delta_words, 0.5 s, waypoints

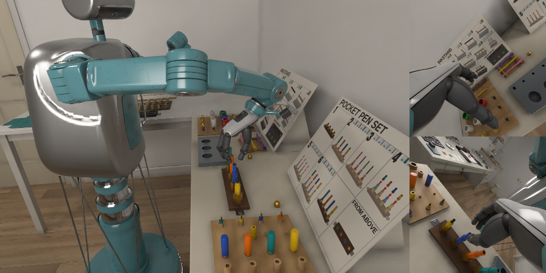R 64 368 682, -8 100 -2, -95 -8 -29, 22, tips 15 29 125, 24 67 126, 7 65 126. L -14 267 1147, 0 100 0, -100 0 -3, 96, tips 15 12 123, 21 -106 124, 4 -106 125. Base. Camera 492, -3 40 92, 100 7 0

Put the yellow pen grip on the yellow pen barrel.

R right 6 up 11 near 46 ccw 34 close 1t499501500i500499500m500500500 L right 0 B500500500
